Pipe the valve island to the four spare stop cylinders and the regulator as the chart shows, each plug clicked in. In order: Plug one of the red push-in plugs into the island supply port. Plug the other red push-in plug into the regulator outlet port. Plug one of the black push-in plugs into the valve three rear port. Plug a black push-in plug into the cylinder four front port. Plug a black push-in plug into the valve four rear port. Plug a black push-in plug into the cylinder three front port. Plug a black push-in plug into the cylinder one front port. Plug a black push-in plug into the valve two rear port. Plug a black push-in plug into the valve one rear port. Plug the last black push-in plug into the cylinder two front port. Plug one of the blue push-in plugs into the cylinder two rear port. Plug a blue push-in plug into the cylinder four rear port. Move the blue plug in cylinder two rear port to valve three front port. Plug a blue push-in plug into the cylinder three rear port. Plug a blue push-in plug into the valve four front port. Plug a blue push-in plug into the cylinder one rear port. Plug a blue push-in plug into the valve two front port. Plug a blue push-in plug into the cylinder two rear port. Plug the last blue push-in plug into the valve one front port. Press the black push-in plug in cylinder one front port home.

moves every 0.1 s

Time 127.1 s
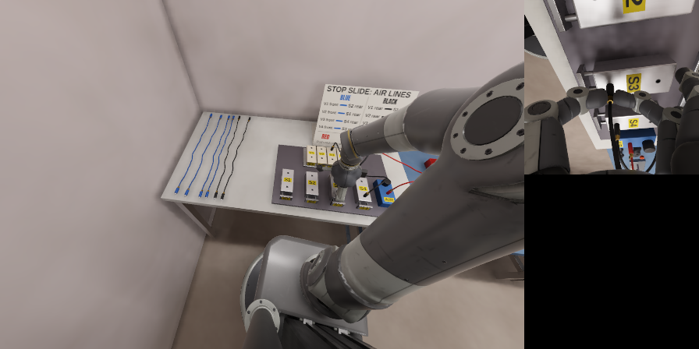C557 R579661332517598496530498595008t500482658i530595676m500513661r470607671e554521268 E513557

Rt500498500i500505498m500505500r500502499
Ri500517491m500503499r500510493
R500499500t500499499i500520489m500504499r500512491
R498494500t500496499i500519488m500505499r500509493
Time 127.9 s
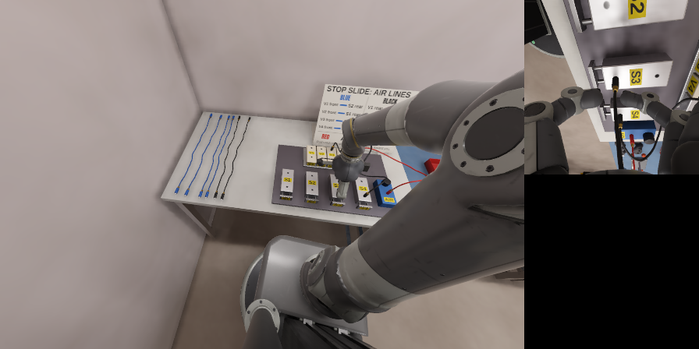C557 R576651331515598489530506595022t500476658i530623659m500522660r470621659e550520264 E513557

R488468491483500506500
R489468490481500506500
R490464489481500506500
R492457490483500505500
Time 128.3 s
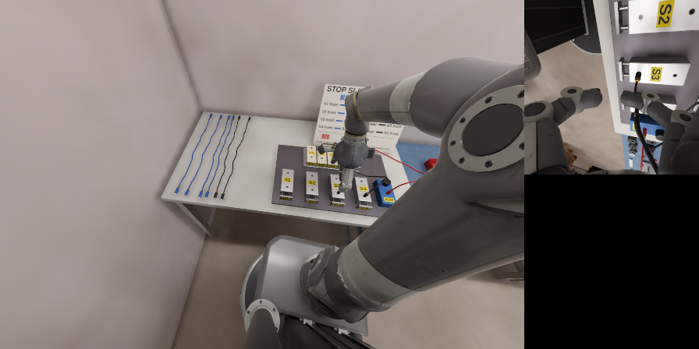C557 R571636326507593465528532590023t500476658i530624657m500522660r470624657e551520266 E513557

R493451491485500504500
R494448493488500503500
R495447495493500502500
R496447502498499502500
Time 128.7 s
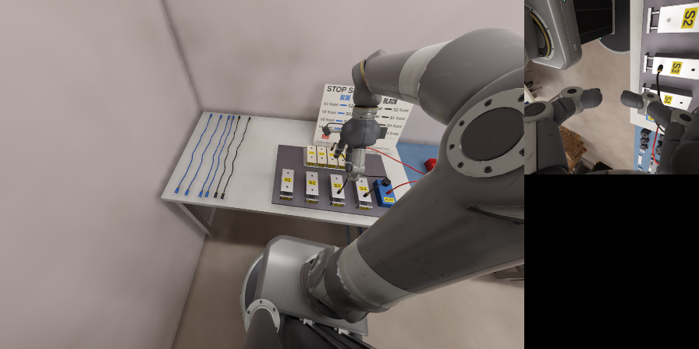C557 R568613322503587452526546585023t500476658i530624657m500522660r470624657e549520264 E513557

R496450510502497503500
R496462523507494504500
R494476532511492506500
R486491529511489507500
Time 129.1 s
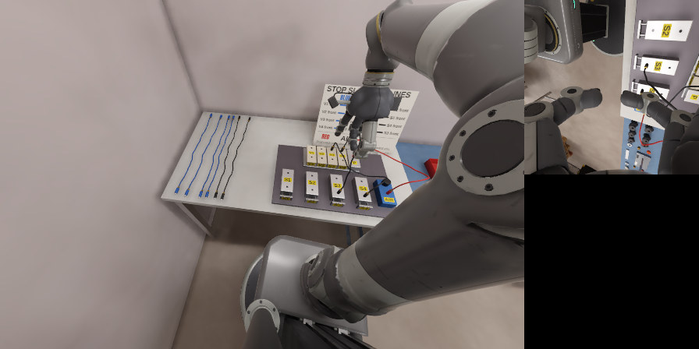C557 R566596331501592461516538591023t500476658i530624657m500522660r470624657e548519262 E513557

R476503522510487508500
R466510514509486509500
R460515507508485509500
R456518503506485510500
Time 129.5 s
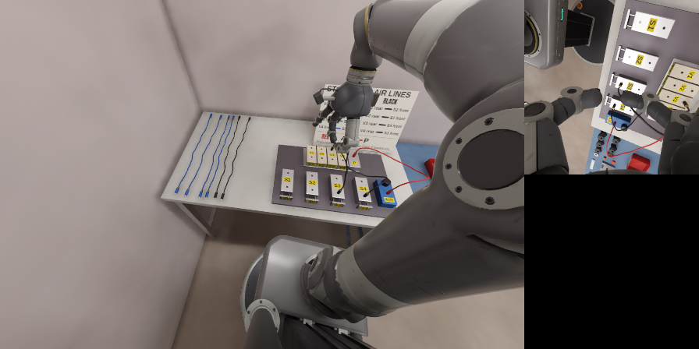C557 R552600338495596473491526596023t500476658i530624657m500522660r470624657e545519259 E513557

R453520500505485510500
R453522499504484510500
R451522496503484510500
R451523496502485510500
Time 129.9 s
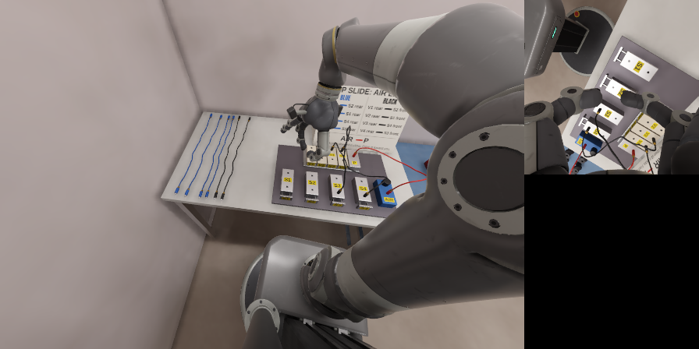C557 R531609338487596476465519592023t500476658i530624657m500522660r470624657e543519258 E513557

R452524497501485510500
R452525498501485510500
R451525499501485510500
R452526500500485509500
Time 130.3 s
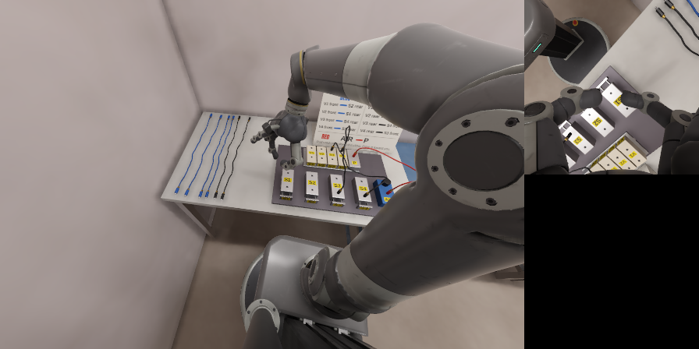C557 R510619336480594472443512581023t500476658i530624657m500522660r470624657e544520265 E513557

R453527502499485509500e510508536
R453528504499485510500e511512543
R454529506499485510500
R454530508499484509500
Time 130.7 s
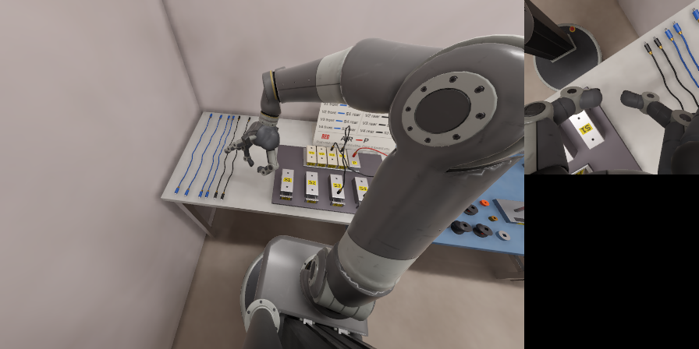C557 R489631338476590464424505565023t500476658i530624657m500522660r470624657e548525284 E513557

R455531510498484508500
R456532511498485508500
R457534511498486508500
R459536510498486508500
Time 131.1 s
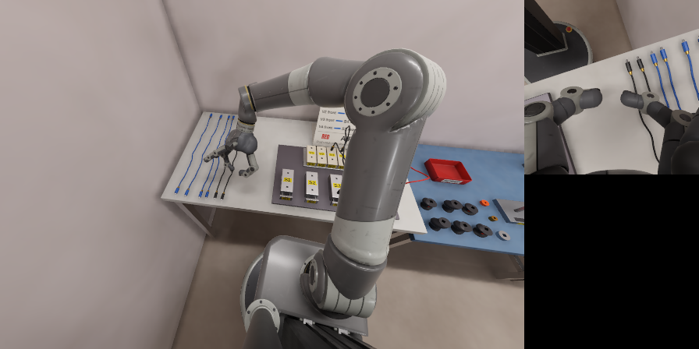C557 R470645342475586454411499545023t500476658i530624657m500522660r470624657e546539309 E513557

R462538508498487507500
R469537504498490505500
R477534500499493503500
R486527498500496502500
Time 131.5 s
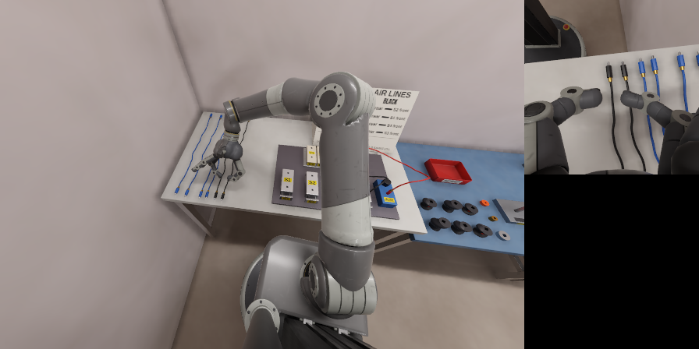C557 R457660344478582447405494530023t500476658i530624657m500522660r470624657e538555324 E513557

R493519496
R497510497500500501500
hold
hold
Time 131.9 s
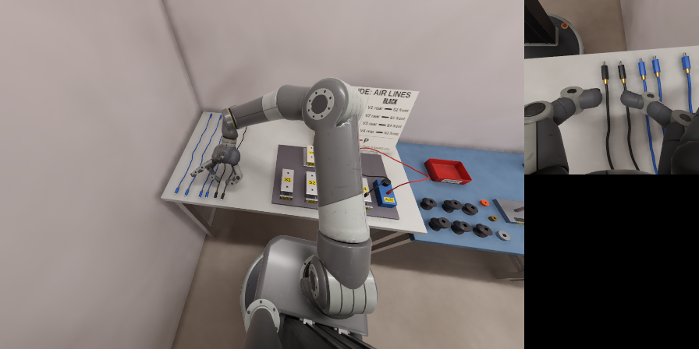C557 R455666343478581446405493529023t500476658i530624657m500522660r470624657e536558327 E513557

R501500500
R500501499
R499504494501500500500
R498509489
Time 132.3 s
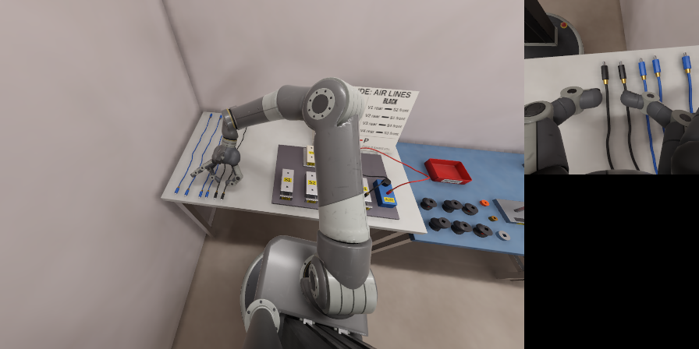C557 R455666342477582447405493529023t500476658i530624657m500522660r470624657e536558326 E513557

R498515485
R498520484501499501500
R498521487
R499518492
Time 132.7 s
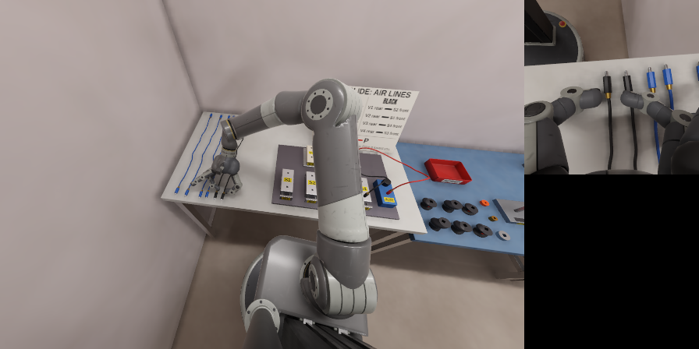C557 R453674335477582447404492528023t500476658i530624657m500522660r470624657e536559328 E513557

R500513497
R500508499
hold
hold
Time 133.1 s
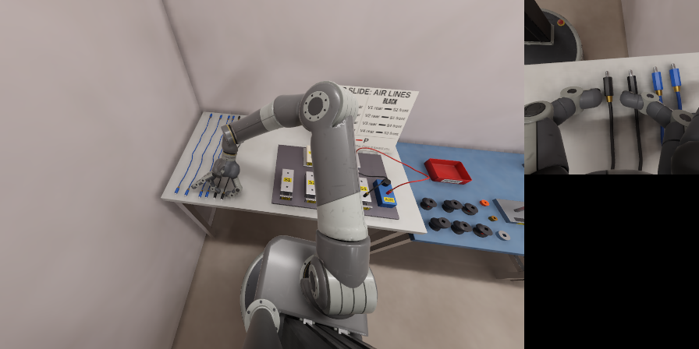C557 R453678335477582447404491528022t500476658i530624657m500521659r470624657e535561329 E513557

Rt500505500m500497501
Rm500496501
R500502499t500505500
Rt500504500m500496501
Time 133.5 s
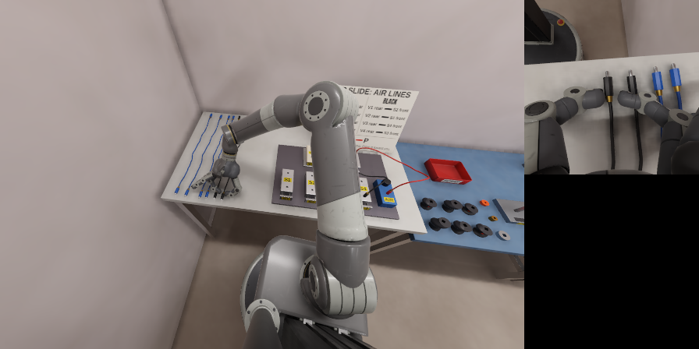C557 R453678335477582448405491528014t500480658i530624657m500517659r470624657e535561329 E513557

Rt500503500m500496501
Rt500503500m500496500
Rt500503500m500495500
Rt500504500m500495500
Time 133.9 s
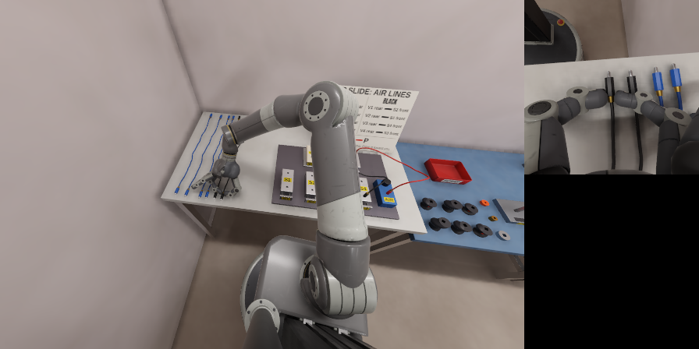C557 R453678334477582448405491528007t500483658i530624657m500513660r470625656e535561329 E513557

Rt500499500m500500501
Rt500502498i500498502m500496497r500499501
R500501500t500503498i500496504m500494497r500498502
R501497500i500495505m500495498
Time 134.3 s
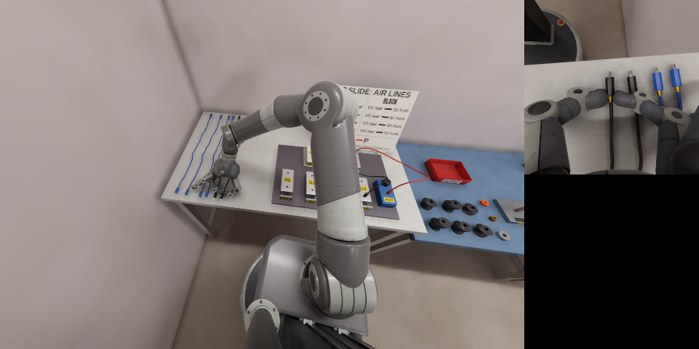C557 R453678334477582448404491528006t500483657i530623658m500512659r470624657e535561329 E513557

R501493500i500495504m500495498r500497503
R500487500t500504498i500498501m500494497r500496504
R500483500t500505498i500498501m500493497r500494505
R500484500i500494504m500492496r500492506
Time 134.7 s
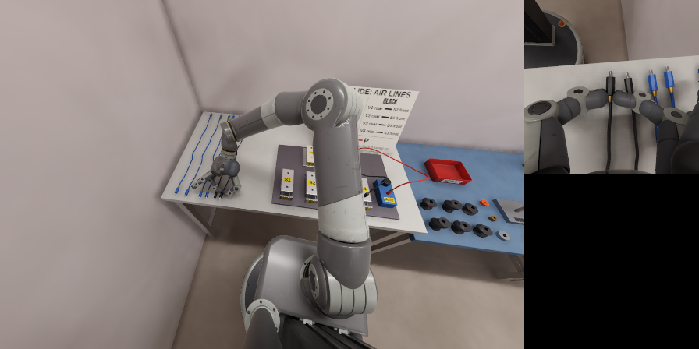C557 R454673334477582448404491528005t500483658i530618662m500512660r470620661e536558327 E513557

R500487499t500506497i500492506r500492506
Ri500492506m500490495r500492506
R500498500t500507496i500492505m500490494r500492505
R500500500i500492505m500489494r500492505
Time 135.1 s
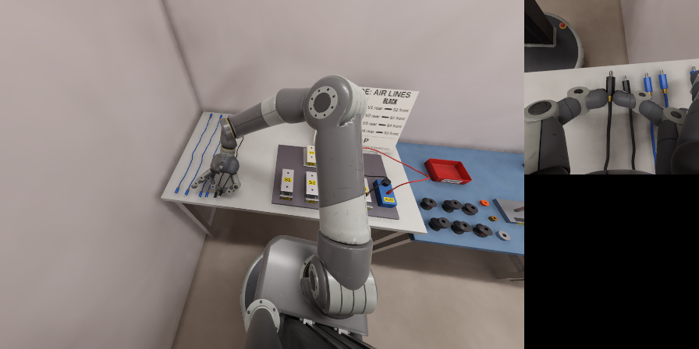C557 R454670334477582448404492528005t500483658i530610668m500512660r470611668e536556325 E513557

Rt500508496i500493504m500488494r500492505
R500498500i500493504m500487493r500492504
R502493501501501499500t500509495i500493504m500487492r500492504
R506487501503503498500i500493503m500486492r500493503
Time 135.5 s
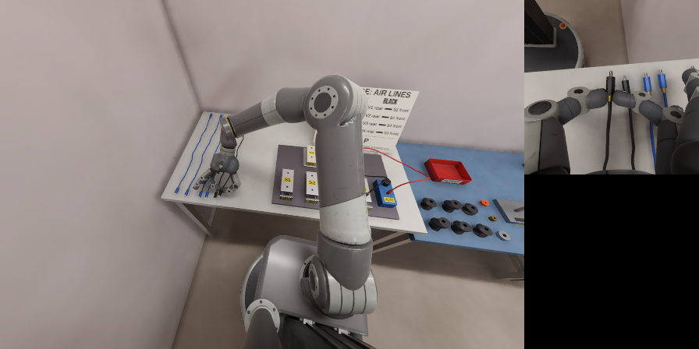C557 R454668334477582448405492529005t500483658i530601673m500512660r470601673e537555324 E513557

R511485502507507497500
R515486503509510496500i500496502r500496502
R519488504510511494500t500510494m500485491
R520490505511512493500t500511493m500483489
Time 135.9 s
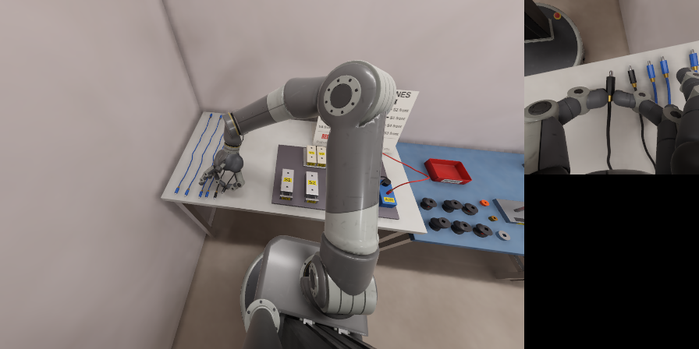C557 R460663336477589462409494541005t500483658i530596676m500512660r470596675e539543313 E513557

R521492505512512492500t500512493i500501500m500482489r500501500
R522493504511512492500t500513493i500502499r500503499
R523492504511512492500t500513492i500504498m500481488r500504498
R524492505511512492500i500504498m500480487r500504498
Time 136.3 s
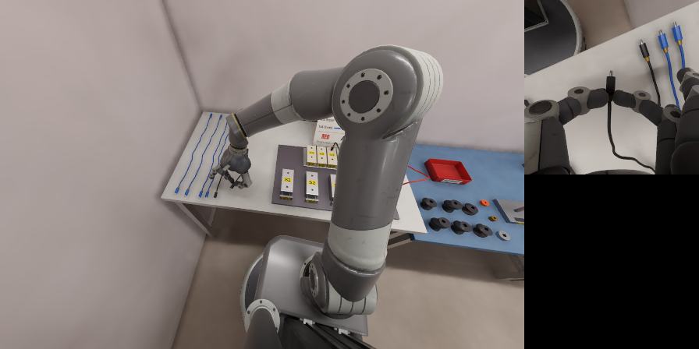C557 R470660339482597482418495556005t500484659i530597675m500512661r470598675e539532298 E513557

R525492504511512491500t500514491i500504498m500479486r500504498
R527493505510512491500
R529492505510512491500m500478485
R530492504510512490500
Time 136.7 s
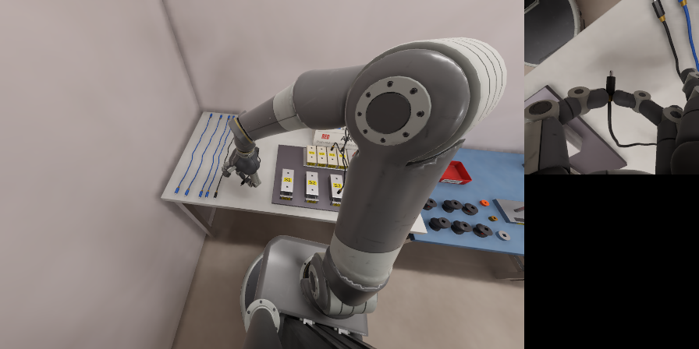C557 R482656342493600500429495570005t500484659i530601673m500512660r470601673e537525283 E513557

R531491502510513490500t500515490m500477484r500499500
R532491501510513490500
R535491498509513489500t500516489i500499500m500475483r500499501
R537490496509512489500t500517489i500498501r500499501
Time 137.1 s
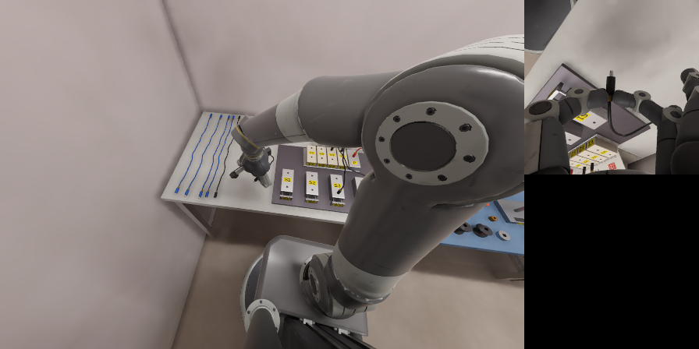C557 R497653343509599515444493582005t500484659i530601673m500512660r470600673e536521271 E513557

R538489495509513489500i500497501m500474482r500498501
R540489493508513489500
R542492492507513489500t500518488i500498501m500473481r500497501
R541496491507513489500
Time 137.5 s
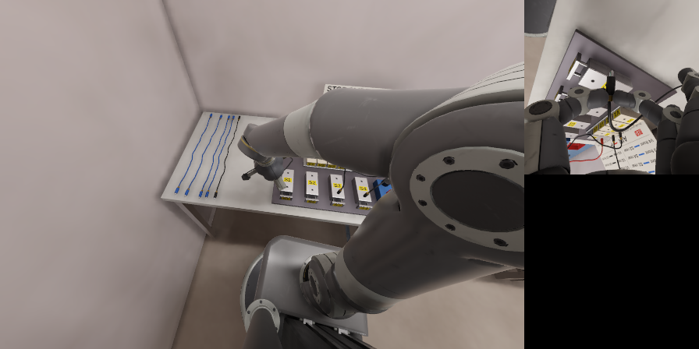C557 R515648340527594523460489591005t500484659i530598675m500512661r470598675e538519261 E513557

R535503493506511488500t500519487i500498501m500472479r500498501
R528511496505508489500
R518516499503505491500
R510516499501502494500i500498501r500498501
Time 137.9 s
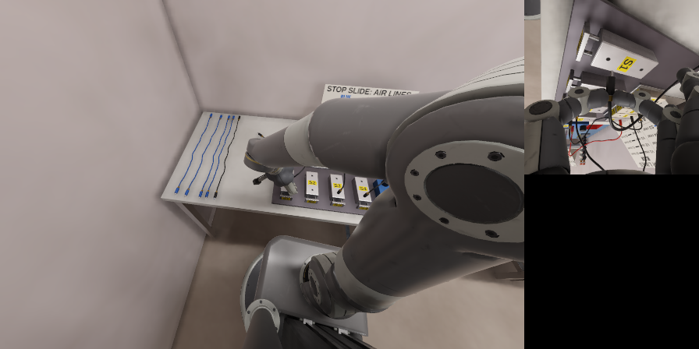C557 R528652338543587526470487595005t500484659i530596675m500512660r470596675e537520264 E513557

R503510500
Rt500517488i500498501m500474481r500498501
R500500499500500499500t500514491i500496502m500478486r500496502
Rt500511493i500494502m500483490r500494502
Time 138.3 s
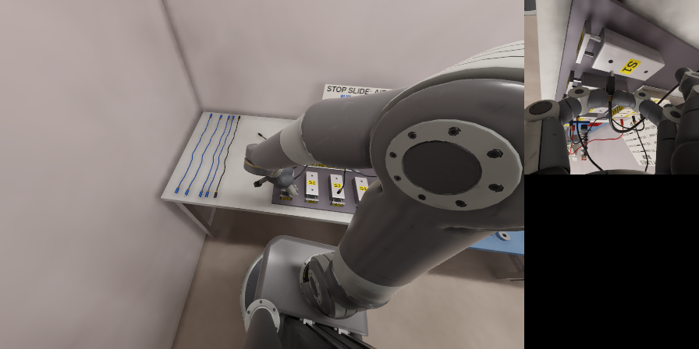C557 R528654338545585526470487595005t500484659i530594676m500512660r470594676e536521268 E513557

Rt500509494i500497501m500486492r500497501
R500501500i500500499r500501500
R500503500i500503499r500503499
R499505501501500500500
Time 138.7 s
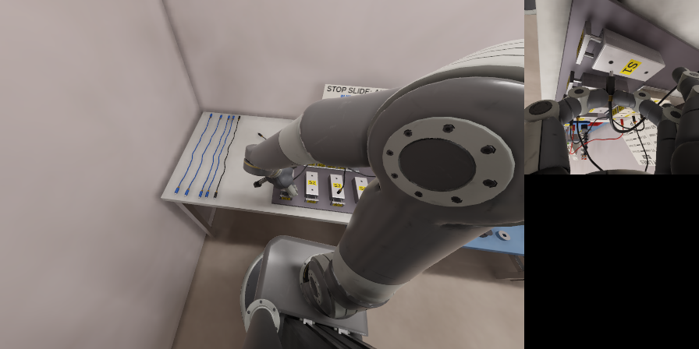C557 R528655338545585526470487595005t500484659i530592677m500512661r470593677e536521269 E513557

R499507501501500499500
R499508500
R500508500
R501506500
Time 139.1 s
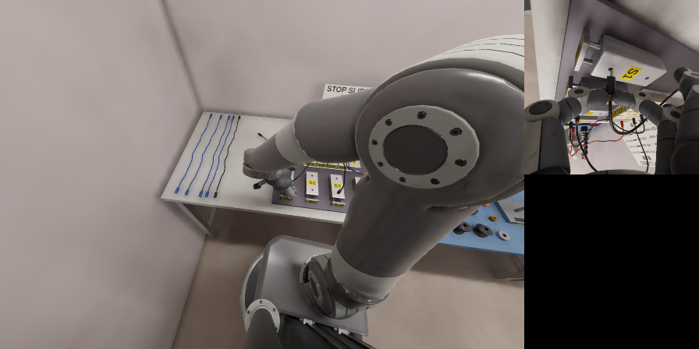C557 R528658338546585526470487595005t500484659i530593677m500512661r470593677e535522273 E513557

R502504501i500501500r500501499
R503503501
R504503501
R503503501
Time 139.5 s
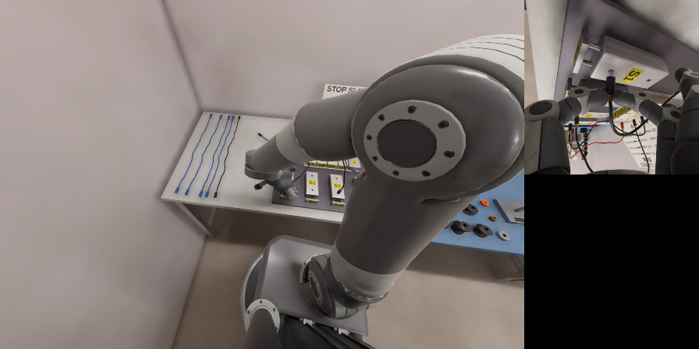C557 R529660339546585526470487594005t500484659i530595677m500512661r470594676e535522274 E513557

R501503500
R499502500t500510494m500484491r500501500
R497501500497500504500t500512492m500481488
R495500500494499509500t500514491m500479486
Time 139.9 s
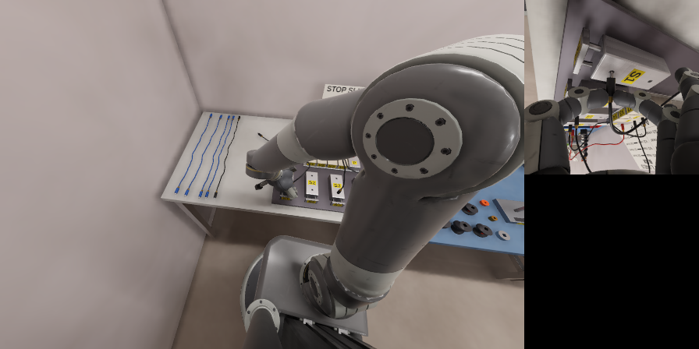C557 R529660339544586525470488595005t500484659i530595677m500512661r470595676e535522274 E513557

R495499500493498511500t500515490m500476484
R495499500493499511500t500517489m500474482
R495500501493499511500t500519487m500472479
R496501501493499511500
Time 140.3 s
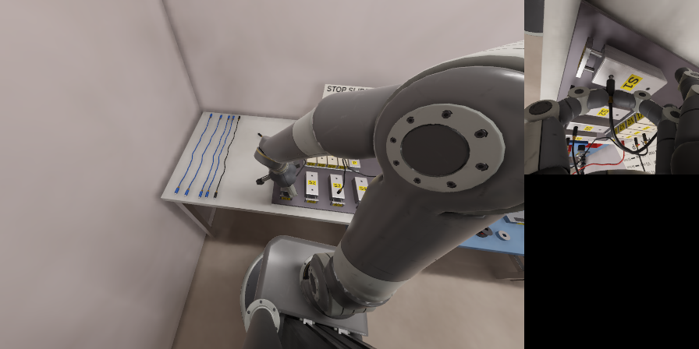C557 R527660339530594516470493595005t500484659i530595677m500512661r470595676e539521270 E513557

R496501501493499511500
R496501501493500511500
R497503501496500507500
R499505501
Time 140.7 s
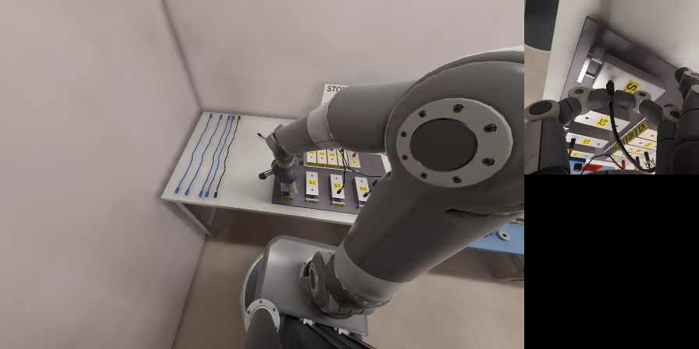C557 R525660339516598508470498595005t500484658i530595677m500512661r470595676e541521270 E513557

R499506500
R498508500
R498508499
R499508499
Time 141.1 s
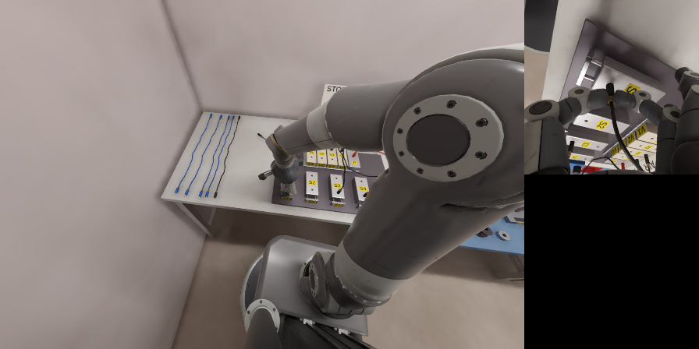C557 R525661339516598508470497595005t500484658i530595677m500512661r470595676e541521272 E513557

R500506500
R501505500
hold
hold
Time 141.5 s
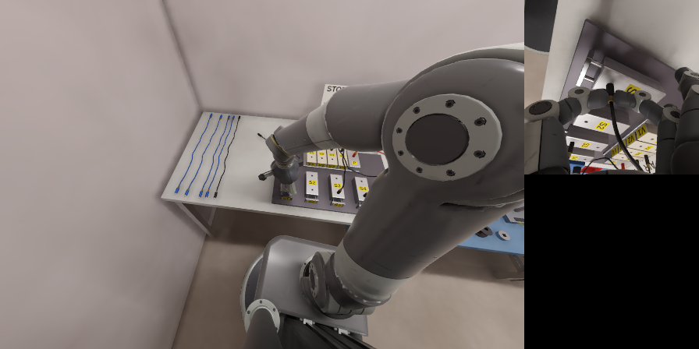C557 R525661339516598508470497595005t500484658i530595677m500512661r470595676e541521272 E513557

R500500501
hold
hold
hold
R500500500
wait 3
Rt500513492m500479486
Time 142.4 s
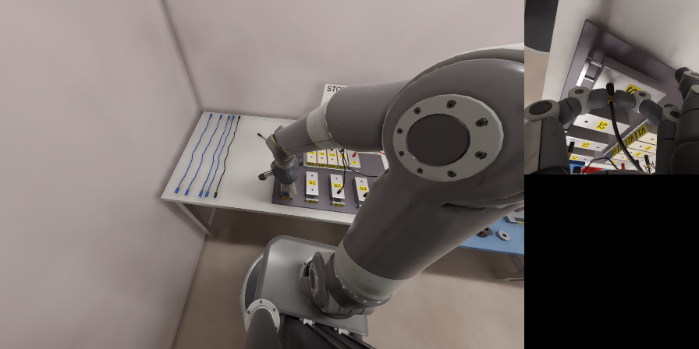C557 R525661339516598508470498595005t500484659i530595677m500512661r470595676e541521271 E513557

Rt500504498m500493497
Rt500499500m500501500
Rt500498500m500502500
Rt500496500m500504500
Rt500496500m500505500
Rt500498500i500511494r500511494
Ri500517491r500517491
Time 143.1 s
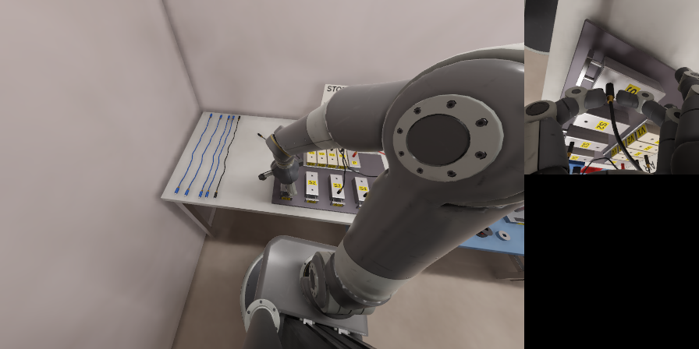C557 R525661339516598508470498595013t500480659i530596676m500516661r470596675e541521271 E513557

R500499500t500497499i500517490m500504499r500517490
R499494499t500495499i500516489m500505499r500516490
R498487499i500514490r500513490
R496473498t500497500i500512491r500511492
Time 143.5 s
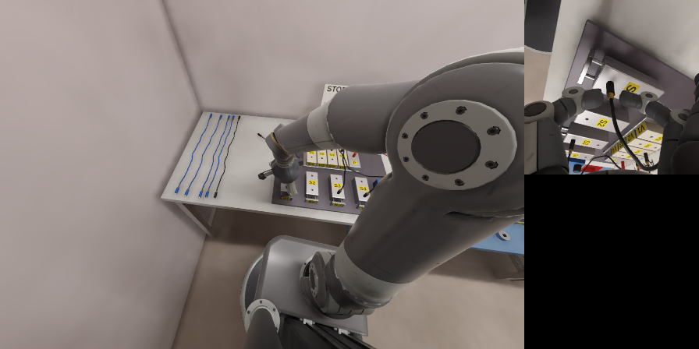C557 R524658339516598508470497595021t500477658i530617663m500521660r470618663e541521268 E513557

R494460497r500507494
R493451496i500503497
R493449499499501501500
R491452509499504503500
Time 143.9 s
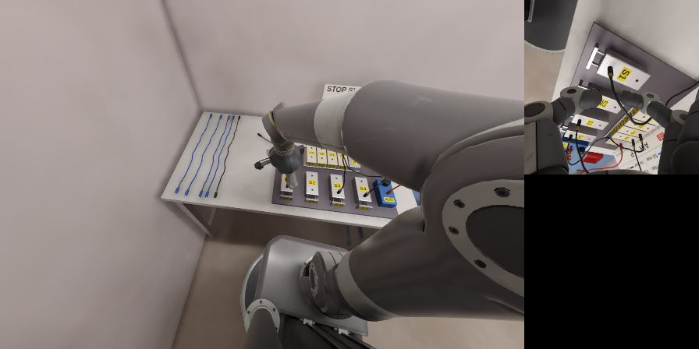C557 R521639337515598508470497595023t500475658i530622659m500522660r470624657e540519253 E513557

R491460520498508506500i500504496
R493476531498512509500i500505496
R495490539499514510500
R496500543500515511500
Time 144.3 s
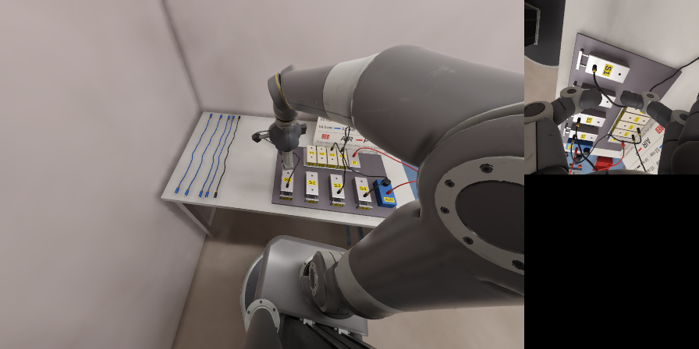C557 R518627349505600505486496599023t500475658i530624658m500522660r470625657e541519259 E513557

R495505544500515512500i500501499
R495509544501515512500
R494512546503515512500
R493515547504514513500
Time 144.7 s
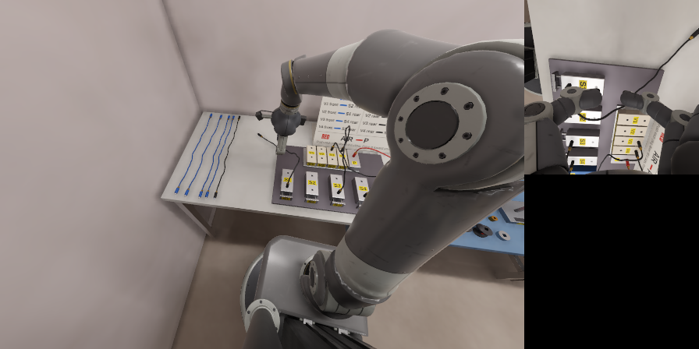C557 R514630369489599506510495599023t500475658i530625656m500522660r470625657e543522276 E513557

R493517547504514513500
R494519547504515512500
R494520546505515512500
R493521543506515511500
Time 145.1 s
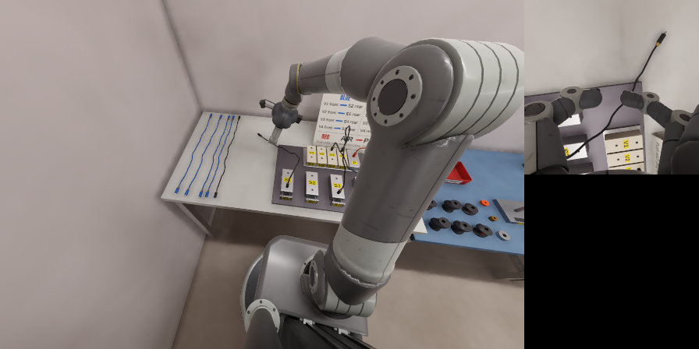C557 R511638389473595514532495595023t500475658i530625656m500522660r470625657e547529292 E513557

R494522541507515511500
R494523539507516510500
R494524538508516510500
R492527537508516509500
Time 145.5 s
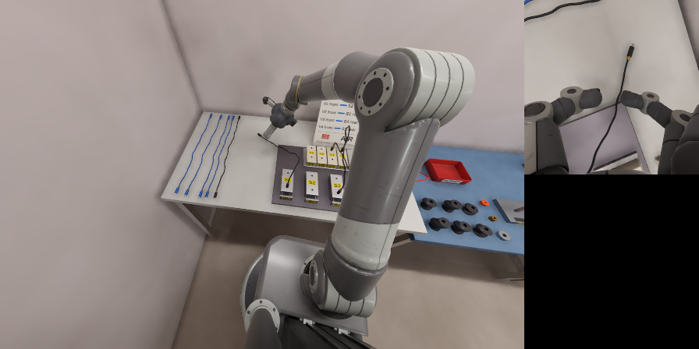C557 R507648407465589529553493584023t500475658i530625656m500522660r470625657e549536304 E513557

R493530535508515508500
R492531530507512506500
R493529522505508504500
R493524514503504503500
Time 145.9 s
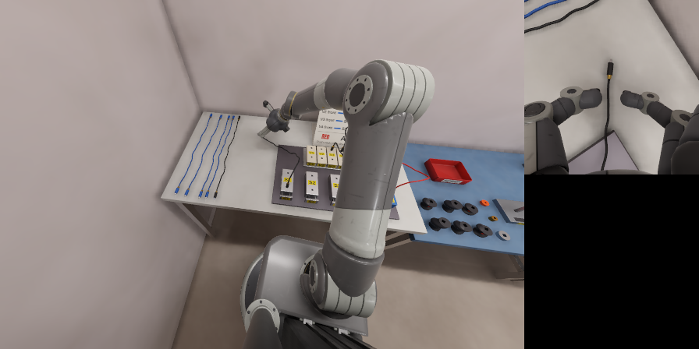C557 R504661420463583542568493573023t500475658i530625656m500522660r470625657e550544314 E513557

R495518508502502501500
R498510503
R499503500501501500500
hold
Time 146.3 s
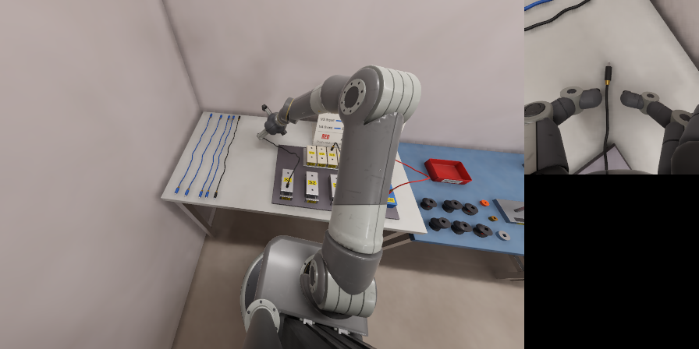C557 R502666422463582544569492572023t500475658i530625656m500522660r470625657e551547318 E513557

hold
R496504504
R492509507501501500500
R489516510501502500500
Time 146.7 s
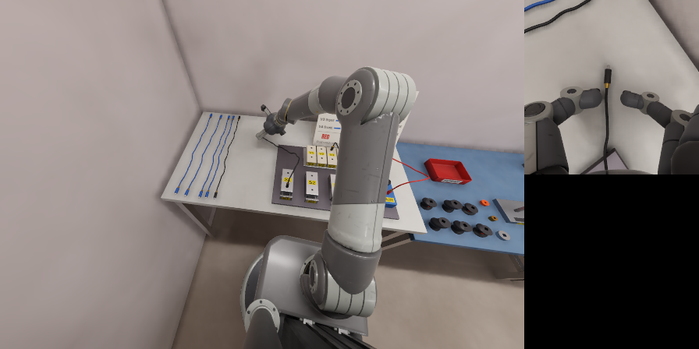C557 R501668424463582545570492571023t500475658i530625656m500522660r470625657e549549319 E513557

R489520510
R491521508500501501500
R495517505
R498512501
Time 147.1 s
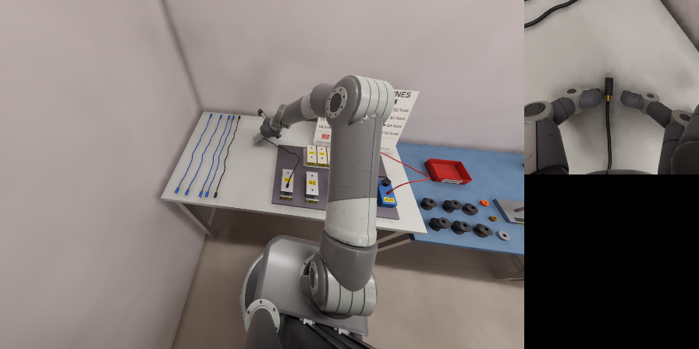C557 R497676427464581545571493570023t500475658i530625656m500522660r470625657e547555325 E513557

R499507500
R500503500
hold
hold
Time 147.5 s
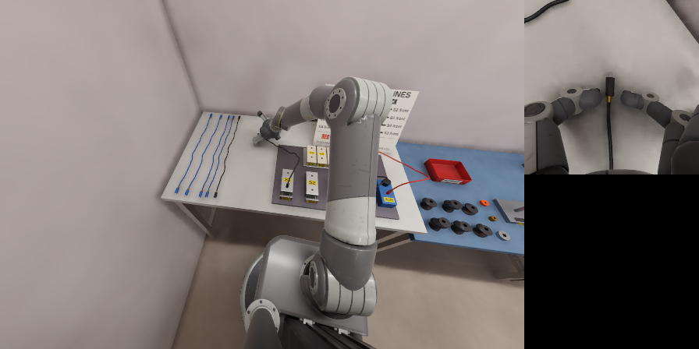C557 R497678427464581546571492570023t500475658i530625656m500522660r470625657e548557326 E513557

Rt500504500m500496500
Rt500505500m500495500
R500501500500501500500t500505500
Rt500504500m500495500
Rt500503500m500495500
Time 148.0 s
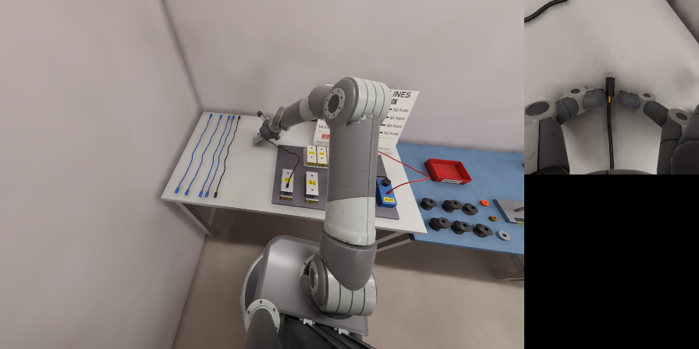C557 R497678427464581546571492570013t500480658i530625656m500517660r470625656e547556326 E513557

Rt500503500m500495500
Rt500503500m500495500
Rt500504500m500495500
Rt500501500m500499500
